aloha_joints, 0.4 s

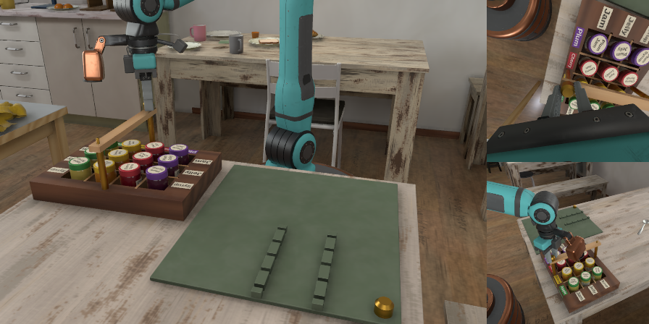R joints 19 -4 109 0 75 33, 578 -173 156, 0 0 -100, 78 63 0, 25. Camera 1388 471 467, -82 -40 -42, -44 90 -1
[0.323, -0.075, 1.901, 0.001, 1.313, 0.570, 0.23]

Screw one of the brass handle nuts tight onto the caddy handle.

[0.323, -0.075, 1.901, 0.001, 1.313, 0.849, 0.17]
